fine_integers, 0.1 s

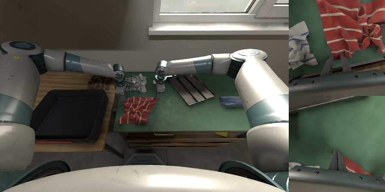R 581 -100 24, -1 0 -100, -100 -1 1, 2. L 569 148 14, 0 0 -100, -100 10 0, 29. Base. Head 0 52. Camera 131 0 616, 61 0 -79, 0 -100 0
58144,-10017,2351,22315,-22091,-88,171,56853,14838,1361,-21085,23231,-21,2882,0,0,0,9,9079

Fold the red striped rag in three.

58174,-10013,2340,22300,-22098,-95,73,56958,14847,1064,-21086,23236,-18,2478,1,-11,0,38,9071
